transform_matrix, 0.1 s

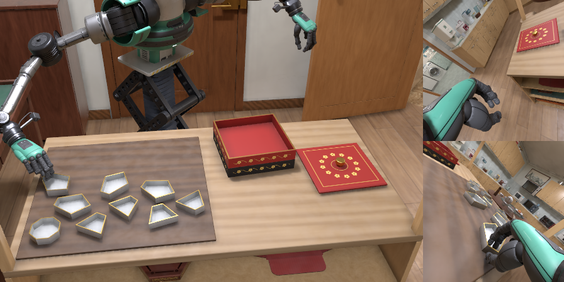R 152 -708 32, 36 0 -93, 93 1 36, 13, tips 15 33 124, 23 61 125, 6 60 126, -10 41 66, -21 39 59. L 508 310 221, 0 1 -100, -100 0 0, 13, tips 15 -33 124, 24 -60 125, 7 -61 125, -10 -40 66, -22 -39 60. Base. Camera 1262 -1233 965, -51 63 -59, 78 62 0
right matrix: -0.008 0.933 0.359 0.152 1.000 0.010 -0.004 -0.708 -0.007 0.359 -0.933 0.032; gripper: 0.013; thumb: 0.015 0.033 0.124; index: 0.023 0.061 0.125; middle: 0.006 0.060 0.126; ring: -0.010 0.041 0.066; little: -0.021 0.039 0.059
left matrix: -0.003 -1.000 0.004 0.508 -1.000 0.003 0.009 0.310 -0.009 -0.004 -1.000 0.221; gripper: 0.013; thumb: 0.015 -0.033 0.124; index: 0.024 -0.060 0.125; middle: 0.007 -0.061 0.125; ring: -0.010 -0.040 0.066; little: -0.022 -0.039 0.060
base: 0.000 0.000 0.000

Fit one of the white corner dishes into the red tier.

right matrix: -0.007 0.933 0.359 0.152 1.000 0.009 -0.004 -0.708 -0.007 0.359 -0.933 0.032; gripper: 0.003; thumb: 0.015 0.037 0.124; index: 0.023 0.055 0.125; middle: 0.006 0.055 0.125; ring: -0.010 0.041 0.065; little: -0.022 0.040 0.059
left matrix: -0.003 -1.000 0.004 0.508 -1.000 0.003 0.009 0.310 -0.009 -0.004 -1.000 0.220; middle: 0.006 -0.061 0.125; little: -0.021 -0.039 0.060
